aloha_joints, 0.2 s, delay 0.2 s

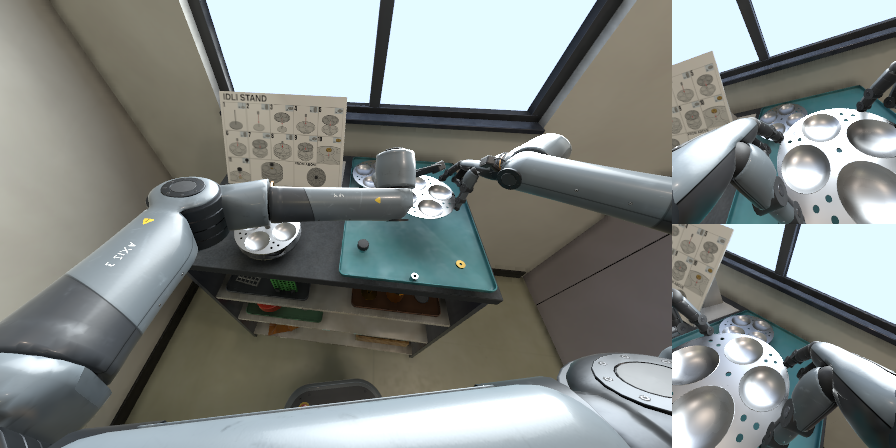R joints 38 98 -52 112 85 -34 42, 581 -379 109, 0 30 -95, 100 -8 -2, 63, tips 14 -8 123, 28 100 125, 6 44 69, -13 41 61. L joints 80 14 -80 85 41 -72 110, 579 -215 104, 2 -32 -95, -99 -13 2, 67, tips 13 11 122, 29 -101 125, 6 -44 70, -13 -41 62. Torso joints 655. Base. Head -5 50. Camera 127 -8 546, 64 -6 -77, -9 -100 0
[1.400, 0.239, -1.403, 1.486, 0.707, -1.255, 1.924, 0.70, 0.013, 0.011, 0.122, 0.029, -0.101, 0.125, 0.006, -0.044, 0.070, -0.013, -0.041, 0.062, 0.661, 1.710, -0.901, 1.949, 1.483, -0.593, 0.728, 0.66, 0.014, -0.008, 0.123, 0.028, 0.100, 0.125, 0.006, 0.044, 0.069, -0.013, 0.041, 0.061, 0.655, 0.000, 0.000, 0.000, -0.091, 0.872]

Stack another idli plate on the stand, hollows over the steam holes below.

[1.359, 0.513, -1.356, 1.819, 0.718, -1.358, 1.970, 0.54, 0.016, 0.006, 0.124, 0.028, -0.095, 0.126, 0.006, -0.044, 0.070, -0.013, -0.041, 0.061, 0.776, 1.658, -0.922, 2.103, 1.322, -0.702, 0.947, 0.50, 0.017, -0.003, 0.125, 0.028, 0.094, 0.126, 0.006, 0.044, 0.068, -0.013, 0.041, 0.062, 0.655, 0.000, 0.000, 0.000, -0.091, 0.873]
